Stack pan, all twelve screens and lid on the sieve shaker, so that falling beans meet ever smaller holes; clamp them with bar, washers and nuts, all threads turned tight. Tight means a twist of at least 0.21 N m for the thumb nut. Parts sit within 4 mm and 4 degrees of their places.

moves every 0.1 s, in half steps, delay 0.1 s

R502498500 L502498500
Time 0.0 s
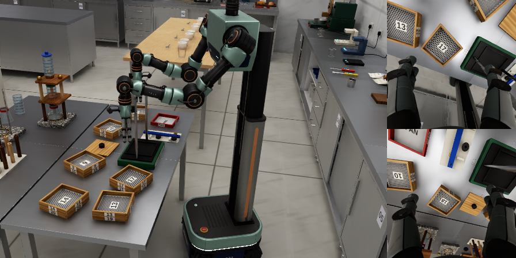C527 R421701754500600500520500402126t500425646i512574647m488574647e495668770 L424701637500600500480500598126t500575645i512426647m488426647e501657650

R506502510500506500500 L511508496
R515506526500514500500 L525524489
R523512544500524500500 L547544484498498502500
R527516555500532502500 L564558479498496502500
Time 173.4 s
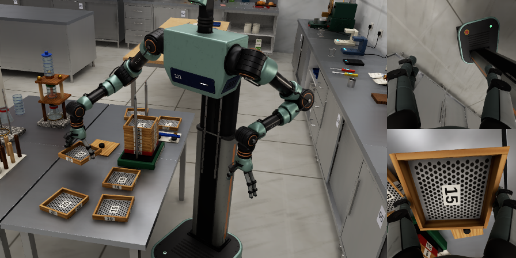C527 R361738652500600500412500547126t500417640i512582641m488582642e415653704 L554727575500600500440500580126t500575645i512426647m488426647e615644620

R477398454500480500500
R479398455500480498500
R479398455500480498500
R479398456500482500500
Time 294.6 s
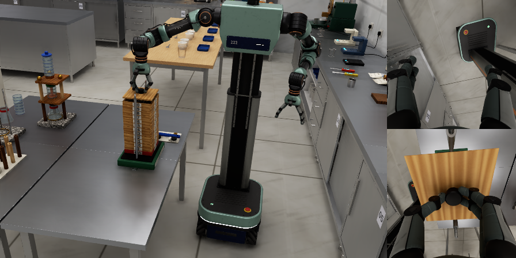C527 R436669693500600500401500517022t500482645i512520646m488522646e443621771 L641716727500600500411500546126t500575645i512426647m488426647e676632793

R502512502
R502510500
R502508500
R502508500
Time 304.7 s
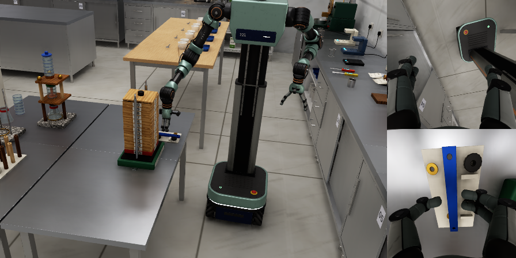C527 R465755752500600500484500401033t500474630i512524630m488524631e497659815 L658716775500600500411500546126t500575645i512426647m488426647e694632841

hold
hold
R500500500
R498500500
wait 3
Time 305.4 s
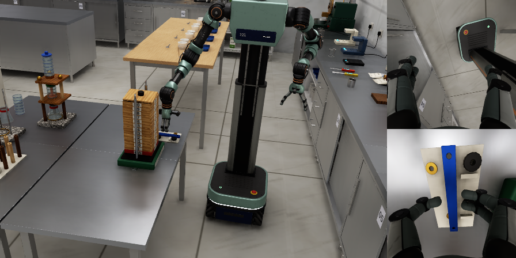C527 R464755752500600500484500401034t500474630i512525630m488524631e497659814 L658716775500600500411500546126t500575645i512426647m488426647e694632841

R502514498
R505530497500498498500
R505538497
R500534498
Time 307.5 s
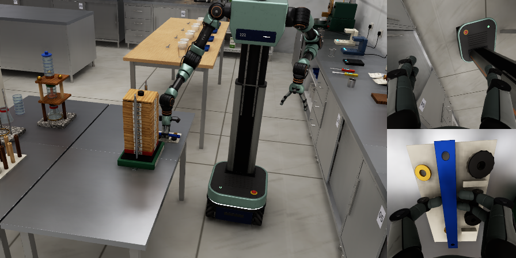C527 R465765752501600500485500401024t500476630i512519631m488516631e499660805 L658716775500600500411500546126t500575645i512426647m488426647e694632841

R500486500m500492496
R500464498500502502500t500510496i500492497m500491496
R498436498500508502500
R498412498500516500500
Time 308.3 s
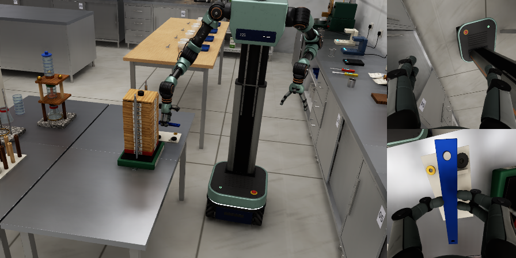C527 R464743750500600500467500405020t500479629i512516630m488516631e493657819 L658716775500600500411500546126t500575645i512426647m488426647e694632841

R496402489500538500500
R497400487500538500500
R496402489500536498500
R496402489500536498500
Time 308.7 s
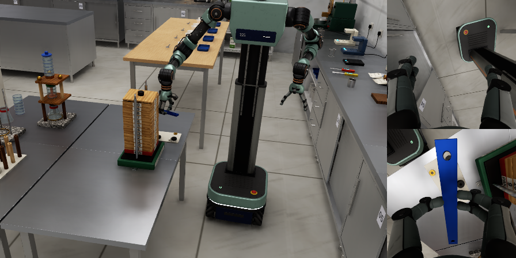C527 R463722747499600500443499418020t500479629i512516630m488516631e484650823 L658716775500600500411500546126t500575645i512426647m488426647e694632841

R496404489500538500500
R497404487500538500500
R497400487500538500500
R496404489500536500500
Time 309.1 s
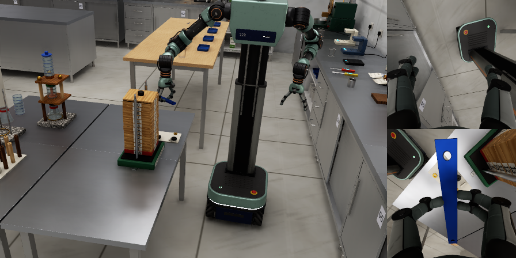C527 R462702745500600499423500436020t500479629i512516630m488516631e474641823 L658716775500600500411500546126t500575645i512426647m488426647e694632841

R496402489500536500500
R496402489500538500500
R497400487500538498500
R496404489502538498500
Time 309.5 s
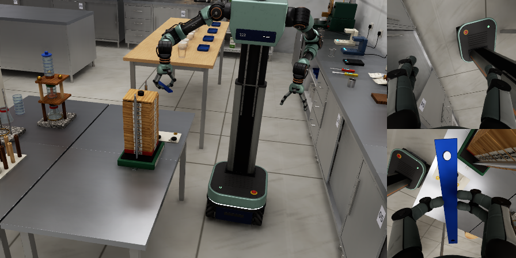C527 R461682742500600499409499459020t500479629i512516630m488516631e466629822 L658716775500600500411500546126t500575645i512426647m488426647e694632841

R498404489502536500500
R498408489500534500500
R498420491500530500500
R499438494500524500500
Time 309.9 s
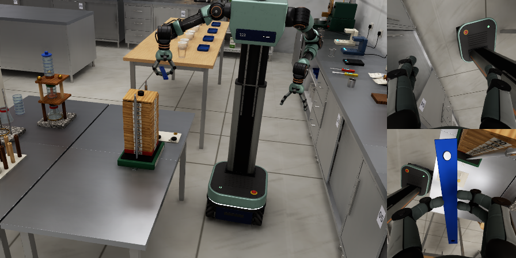C527 R460662739500600500401500485020t500479629i512516630m488516631e461622817 L658716775500600500411500546126t500575645i512426647m488426647e694632841

R500462498500514500500
R500482500
hold
hold
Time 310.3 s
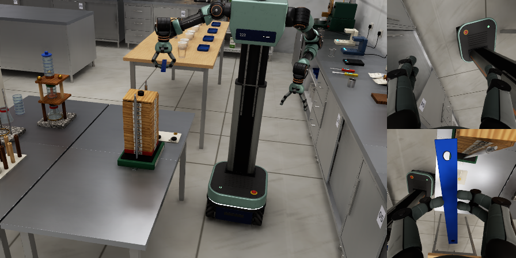C527 R460653738500600500400500496020t500479629i512516630m488516631e460620814 L658716775500600500411500546126t500575645i512426647m488426647e694632841

hold
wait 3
R505498503
Rm500491495
hold
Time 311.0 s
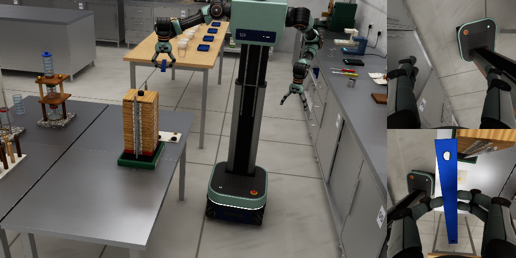C527 R460653738500600500400500496020t500479629i512516630m488516631e460620814 L658716775500600500411500546126t500575645i512426647m488426647e694632841

hold
B503500500
B514501500
B528501500
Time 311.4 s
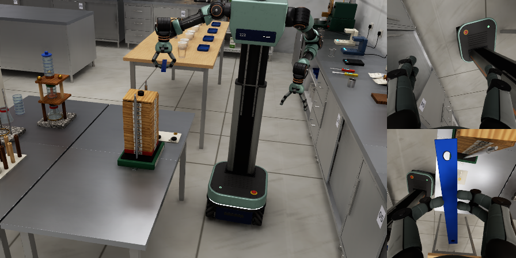C527 R460653738500600499400500496020t500479629i512516630m488516631e460620814 L658716774500600500411500546126t500575645i512426647m488426647e693632841

B542502500
B553502501
B560503501
B561502500
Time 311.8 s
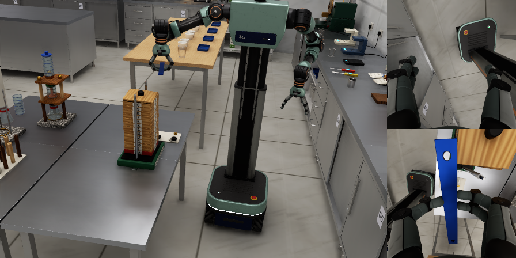C527 R457653720500600499400500496020t500479629i512516630m488516631e458621797 L655716756500600500411500546126t500575645i512426647m488426647e691633825

B559502500
B553502500
B543502500
B530502500
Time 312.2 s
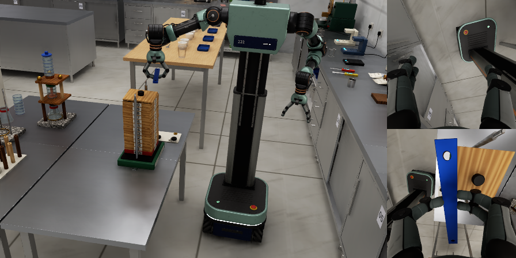C527 R453654694500600500400500496020t500479629i512516630m488516631e453620773 L651716731500600500411500546126t500575645i512426647m488426647e687632800

B515501501
hold
hold
hold
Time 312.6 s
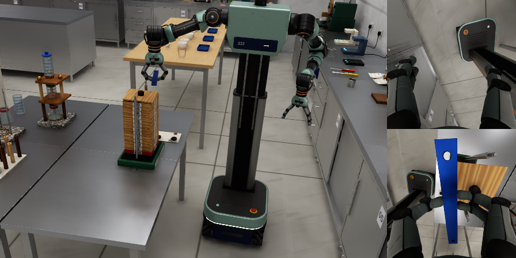C527 R452653688500600500400500496020t500479629i512516630m488516631e452619765 L650716725500600500411500546126t500575645i512426647m488426647e686632792

hold
hold
hold
hold
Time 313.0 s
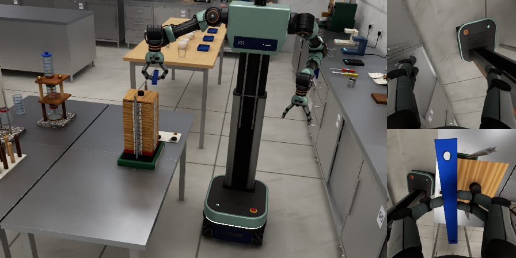C527 R452653689500600500400500496020t500479629i512516630m488516631e452620765 L650716726500600500411500546126t500575645i512426647m488426647e685632793

hold
hold
R489506502500506500500
R473518494500514500500
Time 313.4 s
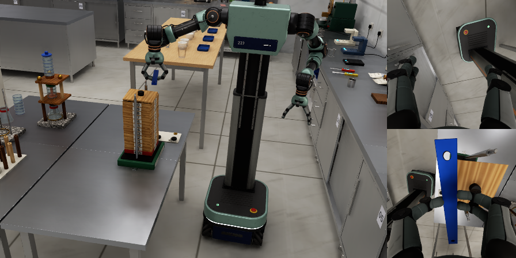C527 R452654689500600500400500496020t500479629i512516630m488516631e452620764 L650716726500600500411500546126t500575645i512426647m488426647e685632792

R458530487500520500500
R452536485500522500500t500509496i500493498m500490494
R457530489500520500500
R471520494502516502500
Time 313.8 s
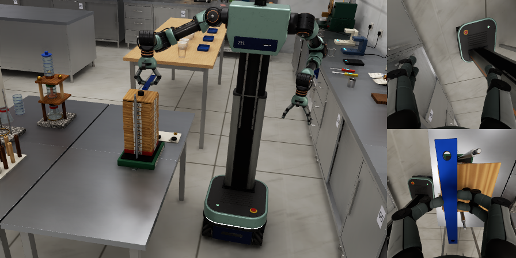C527 R443661686501600500401501511020t500479629i512516630m488516631e454624762 L650716726500600500411500546126t500575645i512426647m488426647e685632792

R486508497
hold
hold
hold
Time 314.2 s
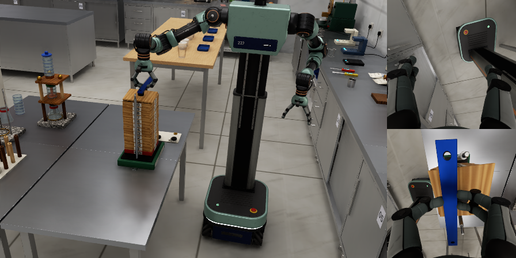C527 R440663685500600500401500516020t500479630i512516630m488516631e456626760 L650716726500600500411500546126t500575645i512426647m488426647e685632792

hold
hold
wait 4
R491500502
R481502504498500500500
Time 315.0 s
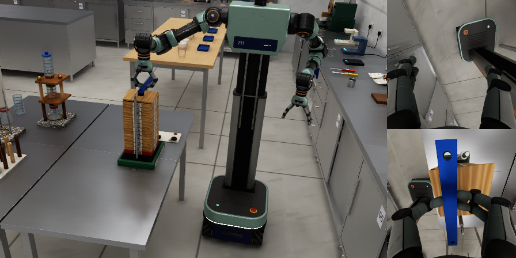C527 R440663685500600500401500515020t500479630i512516630m488515631e456626760 L650716726500600500411500546126t500575645i512426647m488426647e685632792

R474502505
R476504505
R479506504
R485506503
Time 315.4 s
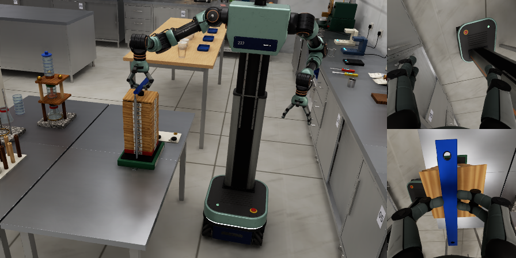C527 R434664686500600499401500516020t500479630i512516630m488515631e455625761 L650716726500600500411500546126t500575645i512426647m488426647e685632792

R493502503
hold
hold
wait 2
R502498500
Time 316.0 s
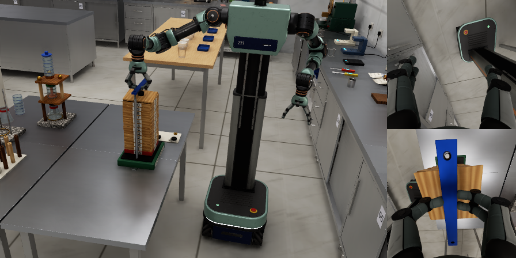C527 R432665686500600499401500516020t500479630i512516630m488515631e455625761 L650716726500600500411500546126t500575645i512426647m488426647e685632792

R502502500
R504506501
R503508503
R502508502
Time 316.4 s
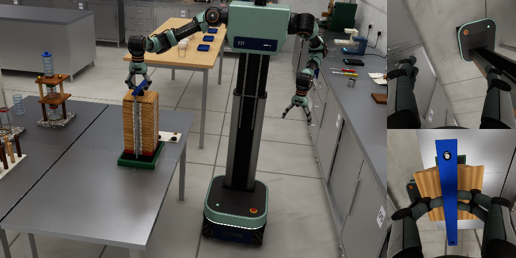C527 R433667686500600499401500516020t500479630i512516630m488515631e455625761 L650716726500600500411500546126t500575645i512426647m488426647e685632792

R502508500502500500500
R502508500
R502508500
R502508502
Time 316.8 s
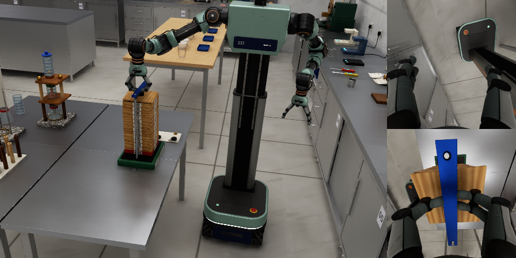C527 R432669686500600500401500515020t500479630i512516630m488515631e456627760 L650716726500600500411500546126t500575645i512426647m488426647e685632792

R503508503
R504508501
R502508500
R502508500
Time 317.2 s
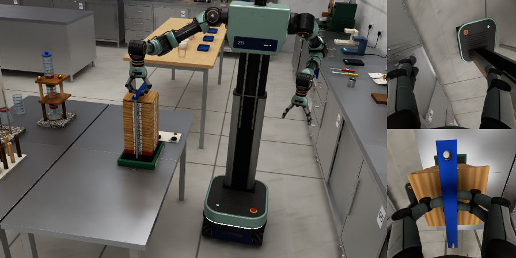C527 R433671686500600500401500515020t500479629i512516630m488515630e457628760 L650716726500600500411500546126t500575645i512426647m488426647e685632792

R502496500
Ri500493497m500492496
hold
hold
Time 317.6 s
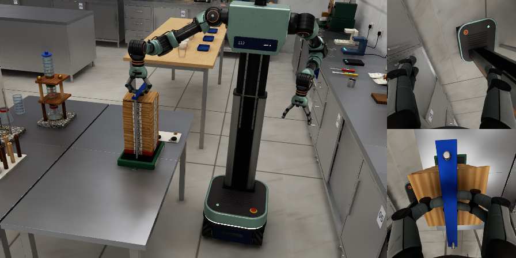C527 R432671686500600500401500515020t500479630i512516630m488515630e457628760 L650716726500600500411500546126t500575645i512426647m488426647e685632792

hold
hold
Rt500506497i500495498m500494497
R502498502498500500500t500501500i500499500m500498500
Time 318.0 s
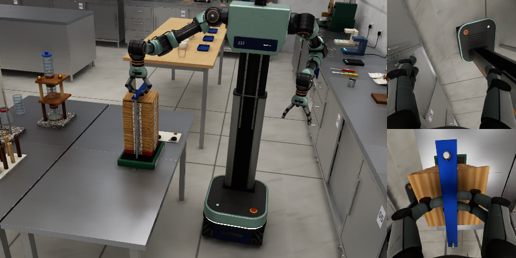C527 R433671686500600500401500516020t500479630i512516630m488515630e457628760 L650716726500600500411500546126t500575645i512426647m488426647e685632792

Rt500499500i500501500m500501500
R502494502t500498500i500503500m500502500
R504476501t500497500i500504500m500504500
R506454501t500495499i500507500m500507500
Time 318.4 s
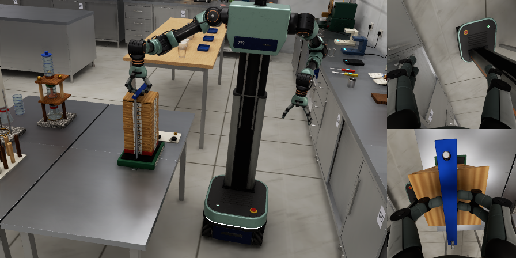C527 R433671686500600499401500516024t500476630i512518630m488517631e456627761 L650716726500600500411500546126t500575645i512426647m488426647e685632792

R520446502t500496499i500507500m500508500
R536454504t500499499m500506500
R562474505t500501500m500503500
R580490509
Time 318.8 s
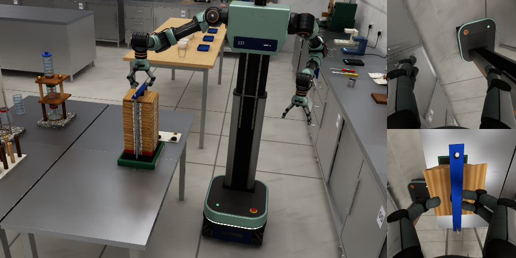C527 R438661686500600499401500516035t500473629i512524630m488525631e454624761 L650716726500600500411500546126t500575645i512426647m488426647e685632792

R590498511
R591502514
R592504518
R591504524
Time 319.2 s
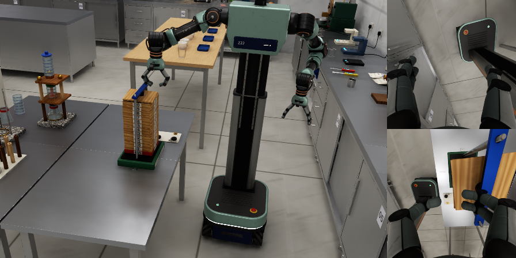C527 R456661689499600499401500516034t500474629i512525630m488525631e455625765 L650716726500600500411500546126t500575645i512426647m488426647e685632792

R597502532
R598504540
R586510546
R571522548
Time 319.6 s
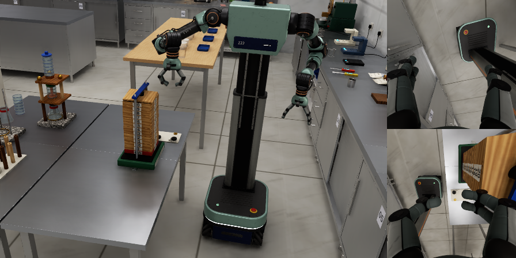C527 R476662696499600499401500516034t500474629i512525630m488525631e457628768 L650716726500600500411500546126t500575645i512426647m488426647e685632792

R545546537
R520568519
R509588506
R504596501
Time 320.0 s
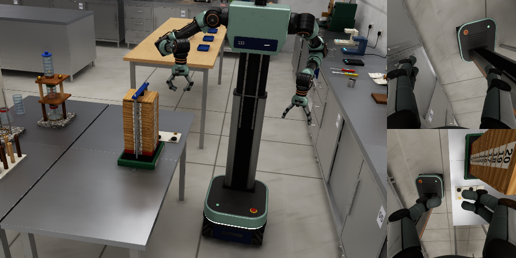C527 R484674702500600499401500516034t500474629i512525630m488525631e460632775 L650716726500600500411500546126t500575645i512426647m488426647e685632792

R502580500
R502556500
R500528500
R500508502500500500500
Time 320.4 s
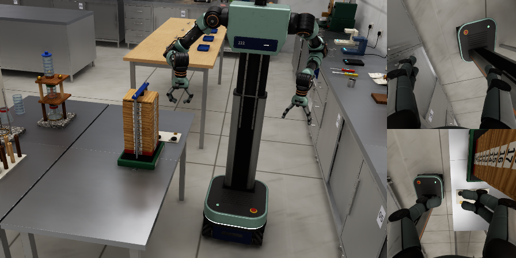C527 R484689702500600500401500516034t500474629i512525630m488525631e472645779 L650716726500600500411500546126t500575645i512426647m488426647e685632792

hold
hold
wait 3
R500498498
hold
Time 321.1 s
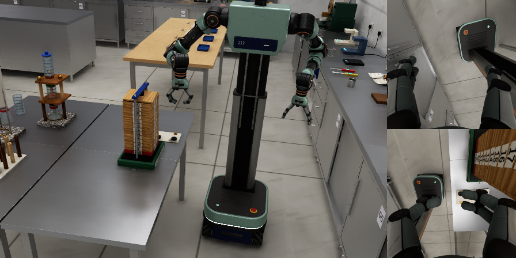C527 R484690702500600500401500516034t500474629i512525630m488525631e472646779 L650716726500600500411500546126t500575645i512426647m488426647e685632792

hold
hold
R499514514
R497534532
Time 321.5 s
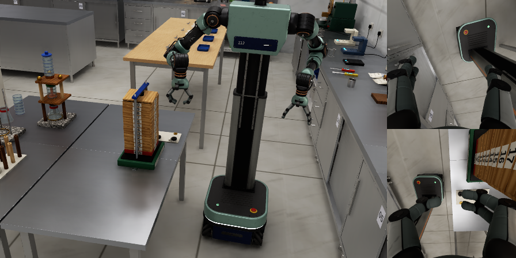C527 R484690702500600500401500516034t500474629i512525630m488525631e473646779 L650716726500600500411500546126t500575645i512426647m488426647e685632792

R495554550
R495564560
R493574570
R493574570
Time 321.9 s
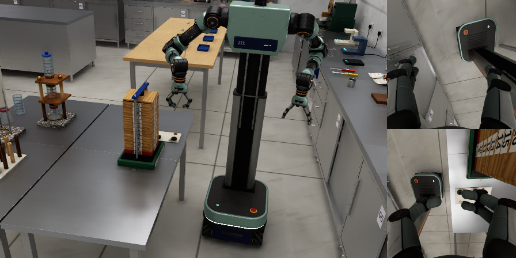C527 R483700711500600500401500516034t500474629i512525630m488525631e470640789 L650716726500600500411500546126t500575645i512426647m488426647e685632792

R493576568
R493578570
R493576570
R495576571
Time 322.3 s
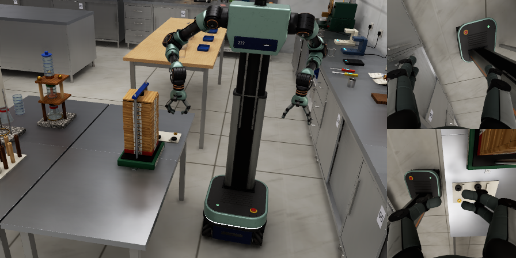C527 R481716726500600500401500516034t500474629i512525630m488525631e470633800 L650716726500600500411500546126t500575645i512426647m488426647e685632792

R495574569
R495576571
R493576570
R493574568
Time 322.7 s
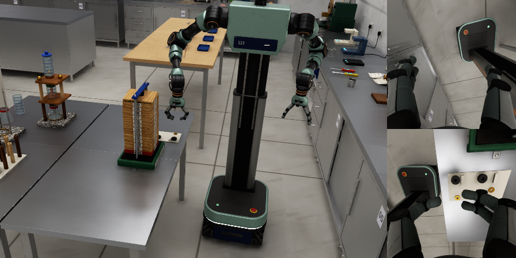C527 R480733741501600500401501516034t500474629i512525630m488525631e477634809 L650716726500600500411500546126t500575645i512426647m488426647e685632792

R494574566
R495568562
R496552548
R497534532
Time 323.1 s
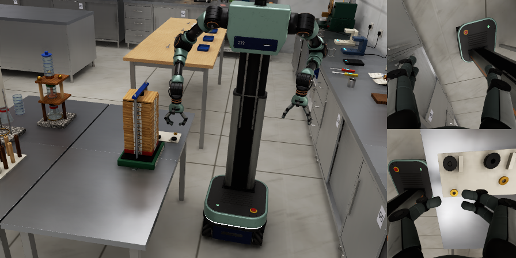C527 R478749755501600500401501516034t500474629i512525630m488525631e486638814 L650716726500600500411500546126t500575645i512426647m488426647e685632792

R499518516
hold
hold
hold
